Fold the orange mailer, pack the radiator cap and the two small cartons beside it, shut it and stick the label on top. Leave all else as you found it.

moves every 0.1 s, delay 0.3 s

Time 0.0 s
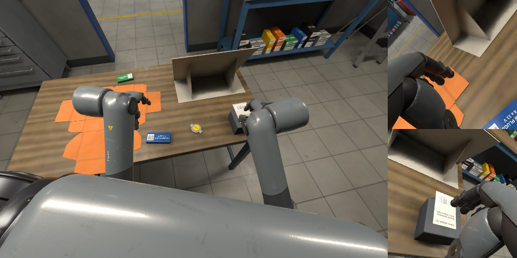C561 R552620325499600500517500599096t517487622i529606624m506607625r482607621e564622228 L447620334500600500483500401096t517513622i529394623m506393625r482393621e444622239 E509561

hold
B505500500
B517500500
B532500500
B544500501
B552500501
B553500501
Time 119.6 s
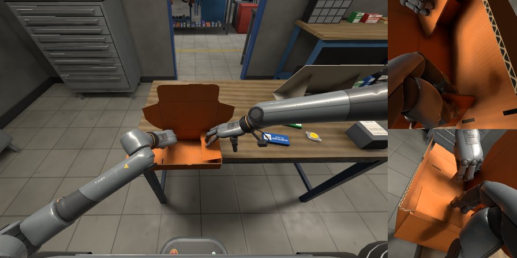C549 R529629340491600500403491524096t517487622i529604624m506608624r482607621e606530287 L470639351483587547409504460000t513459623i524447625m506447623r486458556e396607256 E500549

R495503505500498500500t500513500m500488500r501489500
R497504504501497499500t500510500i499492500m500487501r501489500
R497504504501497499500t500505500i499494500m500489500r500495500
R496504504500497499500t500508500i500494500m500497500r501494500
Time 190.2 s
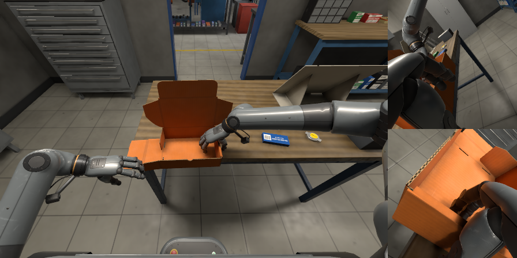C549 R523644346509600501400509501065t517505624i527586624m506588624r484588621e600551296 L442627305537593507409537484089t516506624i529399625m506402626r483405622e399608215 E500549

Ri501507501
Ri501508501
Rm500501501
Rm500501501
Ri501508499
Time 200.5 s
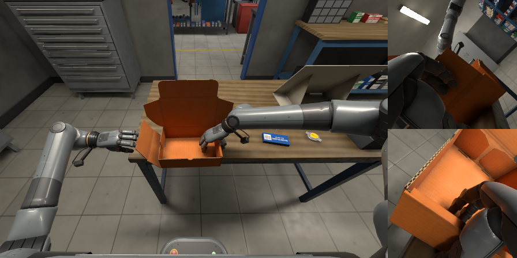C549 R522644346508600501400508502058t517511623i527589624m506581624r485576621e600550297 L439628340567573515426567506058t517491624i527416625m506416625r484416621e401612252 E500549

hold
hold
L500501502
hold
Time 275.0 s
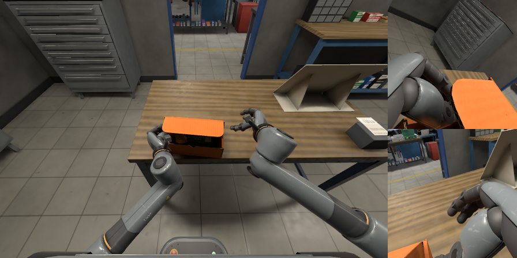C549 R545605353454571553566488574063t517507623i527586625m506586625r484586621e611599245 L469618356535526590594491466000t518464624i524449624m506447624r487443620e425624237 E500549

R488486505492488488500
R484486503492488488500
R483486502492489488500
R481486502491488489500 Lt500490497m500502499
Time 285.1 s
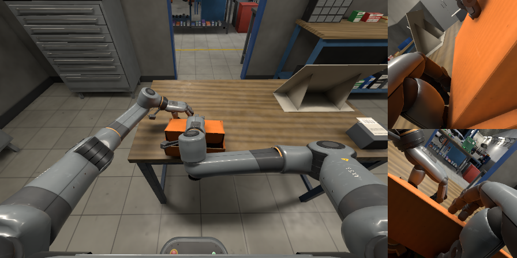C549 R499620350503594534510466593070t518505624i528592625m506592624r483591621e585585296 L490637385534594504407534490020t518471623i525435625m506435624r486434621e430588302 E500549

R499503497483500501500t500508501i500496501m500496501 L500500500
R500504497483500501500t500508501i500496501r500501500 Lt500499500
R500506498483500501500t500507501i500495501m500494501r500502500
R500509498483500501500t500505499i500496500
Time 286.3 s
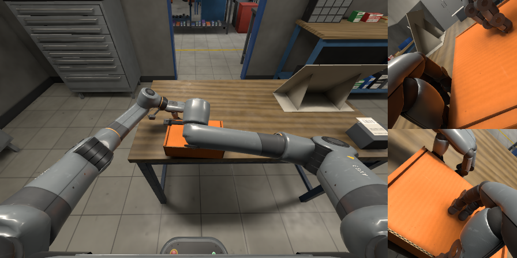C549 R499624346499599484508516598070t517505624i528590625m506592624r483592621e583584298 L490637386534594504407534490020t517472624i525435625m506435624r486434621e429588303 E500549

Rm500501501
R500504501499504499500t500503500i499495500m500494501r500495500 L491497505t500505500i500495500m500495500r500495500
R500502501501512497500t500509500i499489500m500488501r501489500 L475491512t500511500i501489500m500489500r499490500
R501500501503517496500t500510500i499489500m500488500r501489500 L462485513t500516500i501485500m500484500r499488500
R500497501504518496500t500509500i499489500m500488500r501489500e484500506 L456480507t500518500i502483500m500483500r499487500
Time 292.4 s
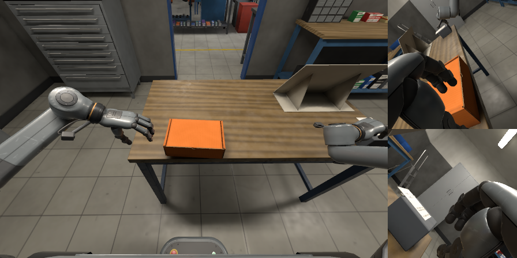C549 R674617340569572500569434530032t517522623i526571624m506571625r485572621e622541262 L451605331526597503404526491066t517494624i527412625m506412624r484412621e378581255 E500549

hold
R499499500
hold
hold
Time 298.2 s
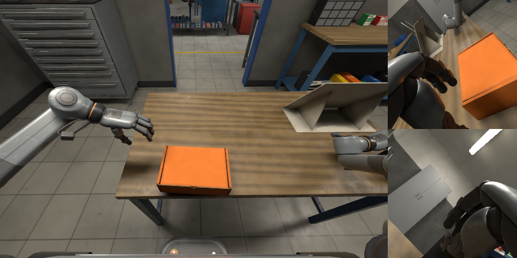C549 R706629338583555488556419518007t517534623i525561624m506553624r487552621e614568277 L451605331526597502404526491066t517494624i527412625m506412624r484412621e378581255 E500549

Rt500505500i500496500m500501500
Rt500505500i500496500
R501500500t500502500i500496500
Rt501504498i500498499m500497499r500497500
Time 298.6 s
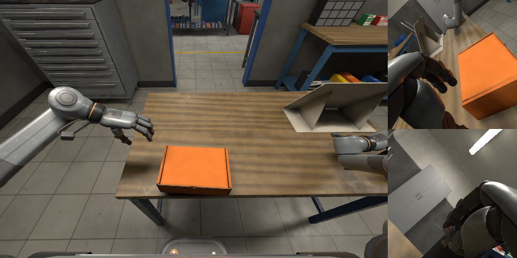C549 R706628338583555488556419518000t517538624i524557624m506552625r487552621e614568277 L451605331526597502404526491066t517494624i527412625m506412624r484412621e378581255 E500549

Rt502512495i500495497m500495498
Rt503519492i499492496m500494497
R500499500t503520492i499491497
R500492502i499491497
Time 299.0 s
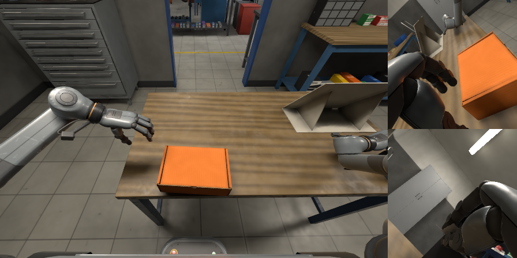C549 R706628338583555488556419518000t517539624i524555624m506552624r487550621e614568277 L451605331526597502404526491066t517494624i527412625m506412624r484412621e378581255 E500549

R500483504
R499477505r500497499
R498475505
R498473505
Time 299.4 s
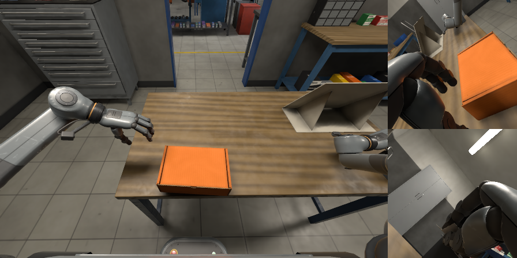C549 R706626338583555488556419518000t517541623i524554624m506552624r487549621e614567277 L451605331526597502404526491066t517494624i527412625m506412625r484412621e377581255 E500549

R498470504
R494467504
R489464503
R485461502
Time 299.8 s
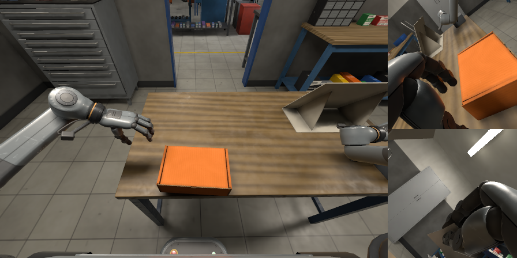C549 R706615340583555488556419518000t517541623i524554624m506552624r487548621e617559275 L451605331526597502404526491066t517494624i527412625m506412625r484412621e378581255 E500549

R484462501
R490476501
hold
hold
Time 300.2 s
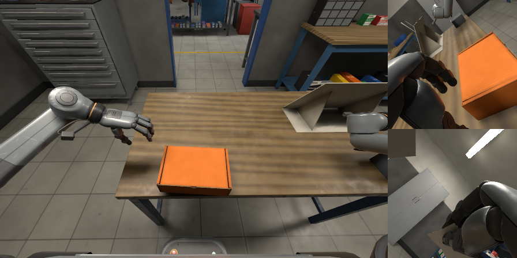C549 R700599341583555488556419518000t517541623i524554624m506552624r487548621e620548269 L451605331526597502404526491066t517494624i527412625m506412624r484412621e378581255 E500549

R501501500
R498500500500499500500
R486500506499493503500
R472502512498486507500
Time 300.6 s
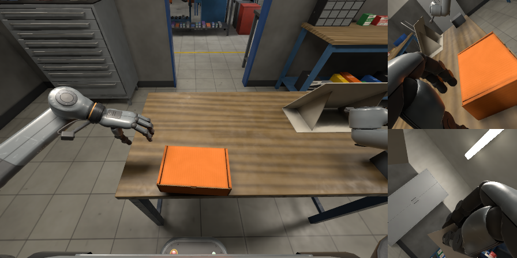C549 R699595342583555488556419518000t517541623i524554624m506552624r487548621e621544266 L451605331526597502404526491066t517494624i527412625m506412625r484412621e377581255 E500549

R465502513498483509500
R462502513498483510500
R460502513498483510500
R457502512498483510500
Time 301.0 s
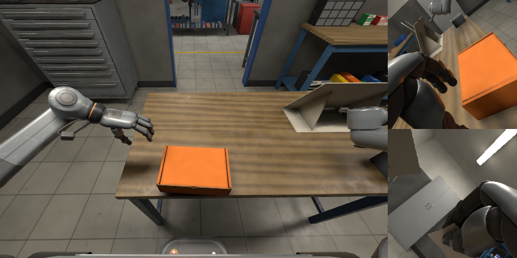C549 R691596345580560498558424528000t517541623i524554624m506552624r487548621e622542263 L451605331526597502404526491066t517494624i527412625m506412624r484412621e377581255 E500549

R455501510498483510500
R453501509498483509500
R451500508497483509500
R450501507497483510500
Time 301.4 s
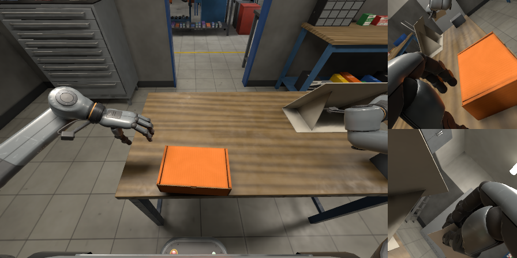C549 R672597352568571516559433545000t517541623i524554624m506552624r487548621e623537253 L451605331526597502404526491066t517494624i527412625m506412625r484412621e377581255 E500549

R450500506497483509500t502517493i499491496
R450500506496483508500
R452500509495483507500
R455501511494482505500
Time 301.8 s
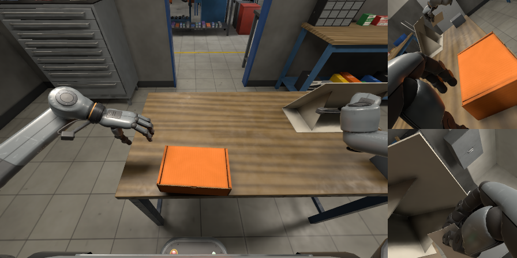C549 R653597356554580527555442560000t517541623i524554624m506552624r487548621e624534246 L451605331526597502404526491066t517494624i527412625m506412625r484412621e378581255 E500549

R456501511493482504500
R456501509493482505500
R455500507493482505500
R454500504493483504500
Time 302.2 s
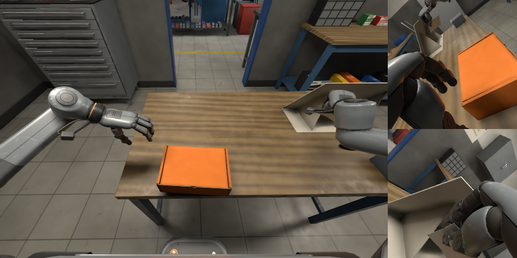C549 R631598360538586533542452577000t517541623i524554624m506552624r487548621e624532244 L451605331526597502404526491066t517494624i527412625m506412624r484412621e378581256 E500549

R454500502493483504500
R455500500493482504500
R455498498494482504500e498495504
R455498496493483504500
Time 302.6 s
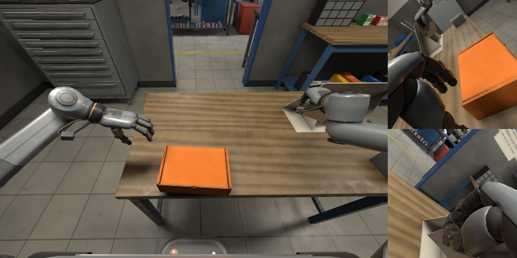C549 R608598363522593531519465592000t517541623i524554624m506552624r487548621e623532245 L451605331526597502404526491066t517494624i527412625m506412624r484412621e378581255 E500549

R455496494493483504500
R456498491493482504500
R460498492496481503500
R463499492498481501500
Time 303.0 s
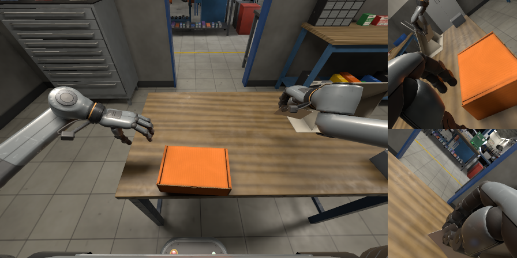C549 R587598362508596525495475597000t517541623i524554624m506552624r487548621e623531248 L451605331526597502404526491066t517494624i527412625m506412625r484412621e377581255 E500549

R465500491499481501500
R467500490500481500500
R468500489500481500500
R468500487500481500500m500495498r500497498
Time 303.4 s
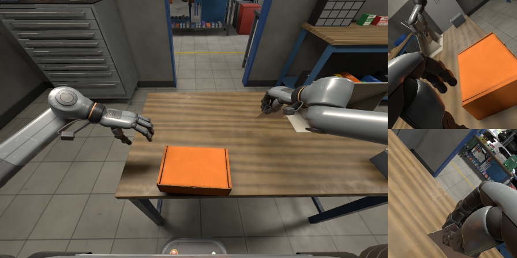C549 R569597358499598521468480593000t517541623i524554624m506552624r487548621e622530251 L451605331526597502404526491066t517494624i527412625m506412624r484412621e377581255 E500549

R469500486500481500500
R470499484500481500500
R471500483500480500500
R472500482500480500500e495491509
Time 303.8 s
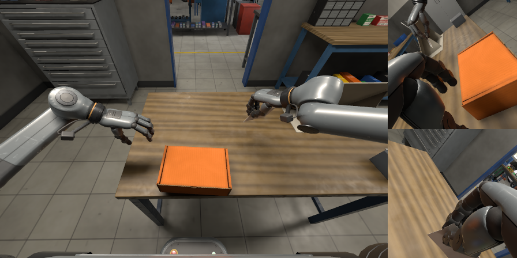C549 R555597353493598520443480580000t517541623i524554624m506551624r487548620e621529253 L451605331526597502404526491066t517494624i527412625m506412624r484412621e378581255 E500549

R474500481499481500500
R476500480499481500500
R477500479500480500500
R478501479500481501500
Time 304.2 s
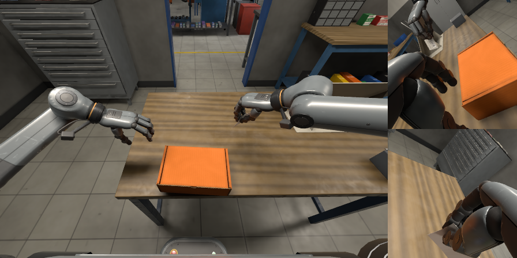C549 R543597347488598518424479562000t517541623i524554624m506551624r487548620e620527257 L451605331526597502404526491066t517494624i527412625m506412624r484412621e377581255 E500549

R478506480501484506500
R478511482503486511500
R479513482504487513500
R480513481505488514500
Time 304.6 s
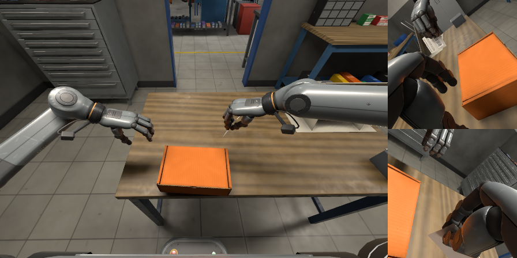C549 R531597337481597513409478535000t517541623i524554624m506551624r487548620e618525261 L451605331526597502404526491066t517494624i527412625m506412625r484412621e378581255 E500549

R481512480505489515500
R483511479505489515500e507533501
R486510480504489514500r500499499e509540496
R489509481504490513500e507544495
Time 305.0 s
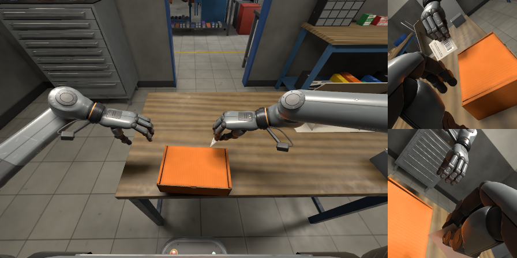C549 R521603329460591515410458515000t517541623i524554624m506551624r487548620e619531264 L451605331526597502404526491066t517494624i527412625m506412624r484412621e378581255 E500549

R490508479504490513500e506545490
R490509477504489514500e504548488
R492510475505489515500e500549486
R494510474505489515500e498546484
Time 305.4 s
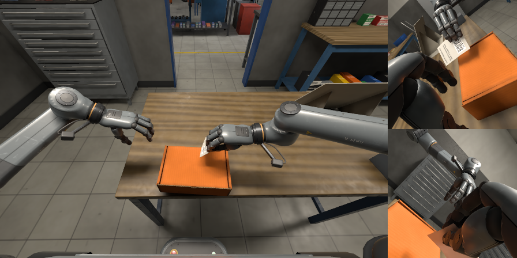C549 R514606320440579513420440498000t517541623i524554624m506551624r487548620e622547263 L451605331526597502404526491066t517494624i527412625m506412625r484412621e377581255 E500549

R497508479504492512500e496535487
R498503490502496506500e498517493
R499501498
hold
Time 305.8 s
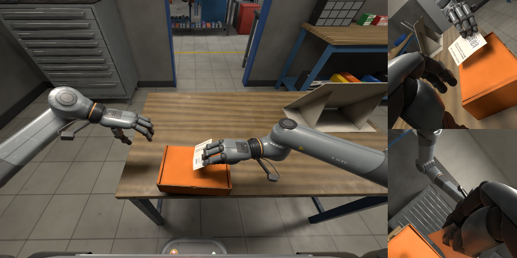C549 R510609309423563507437425481000t517541623i524554624m506551624r487548620e623568257 L451605331526597502404526491066t517494624i527412625m506412624r484412621e377581255 E500549

hold
hold
R496509497503499499500e498509498
R493517496506499499500e495519496
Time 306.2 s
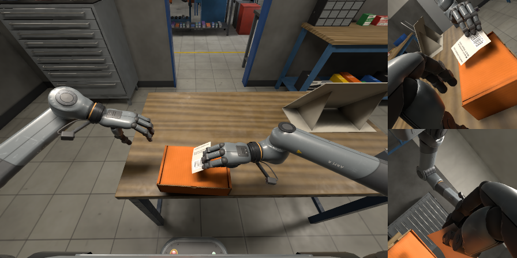C549 R510610308421561507439424479000t517541623i524554624m506551624r487548620e622572255 L451605331526597502404526491066t517494624i527412625m506412624r484412621e378581255 E500549

R493518496506500500500e495521493
R496515498504500500500e495519492
R498512499e496515493
R500511499m500495497r500499500e496512494
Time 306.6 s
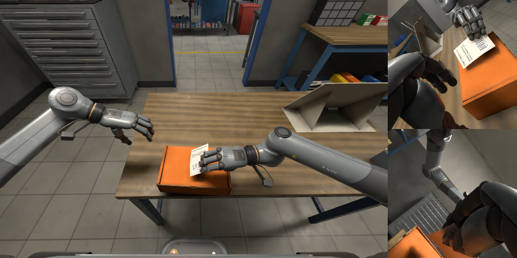C549 R508615307421561509439425474000t517541623i524554624m506551624r487548620e621576254 L451605331526597502404526491066t517494624i527412625m506412624r484412621e378581255 E500549

R501510499e498509494
R503508499e498507494
R503507499e498507493
R503506499e498507493
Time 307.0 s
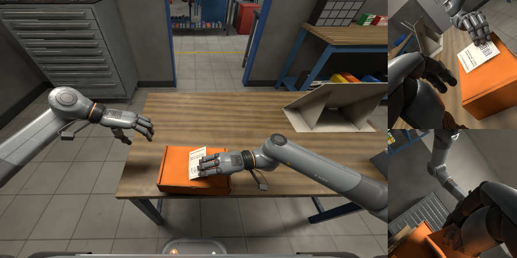C549 R507620306421561511439426472000t517541623i524554624m506551624r487548620e619584251 L451605331526597502404526491066t517494624i527412625m506412625r484412621e378581255 E500549

R502504499
hold
hold
R500500499500502500500 L520507498500503504500t500495500i500505500m500506500r500505500
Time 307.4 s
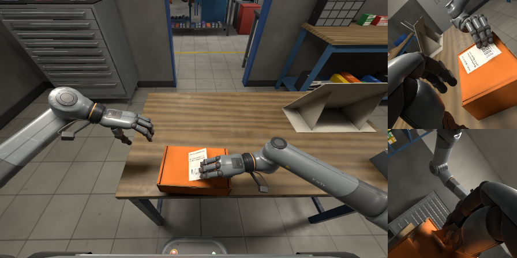C549 R508623306421561511439426472000t517541623i524554624m506552624r487548620e618587248 L451605331526597502404526491066t517494624i527412625m506412624r484412621e378581255 E500549

R500501499500504500500e500504490 L541514496500505508500t500490500i499511500m500511500r501511500
R501501499500504500500e499506488 L549515495500506509500t500489500i499512500m500512500r501511500
R501501499500504500500e500504489 L549515495500506509500t500492500i500505500m500505500r500505500
R500500499500504500500e501501491 L548515495500506509500t500498500i500504500m500503500r500504500
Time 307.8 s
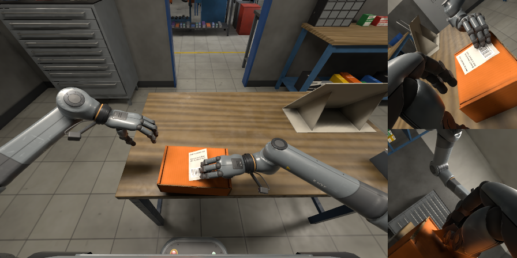C549 R509623306422561512438426474000t517541623i524554624m506552624r487548620e618587248 L457608331522598502403522494061t517492624i527415625m506415625r484414621e379581258 E500549

R500500499500504500500 L544514495500505508500t500502500i500501500m500501500
L528508497500503505500t500498500i500504500m500502500
Lt500498500i500501500m500501500
L500500499t500496500i500502500m500501500
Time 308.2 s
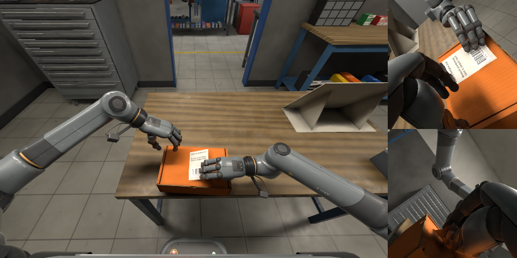C549 R508624305422561516437426477000t517541623i524554624m506552624r487548620e617589243 L475614328509600500400509501043t517483624i526423625m506423625r485423621e385583273 E500549

Lt500499500i500499500
hold
Rt502516494r500498499
L506502500
